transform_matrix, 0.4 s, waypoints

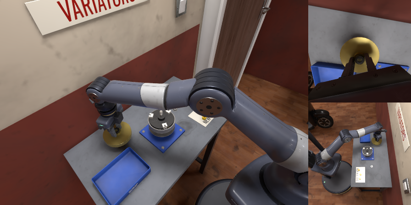R 550 422 74, 0 0 -100, 64 -77 0, 33. Camera 108 459 631, 63 -32 -71, -51 -86 -6
matrix: 0.766 0.643 0.002 0.550 0.643 -0.766 0.000 0.422 0.001 0.002 -1.000 0.074; gripper: 0.033

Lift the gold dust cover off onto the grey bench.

matrix: 0.766 0.643 0.003 0.550 0.643 -0.766 0.001 0.422 0.003 0.001 -1.000 0.037; gripper: 0.000
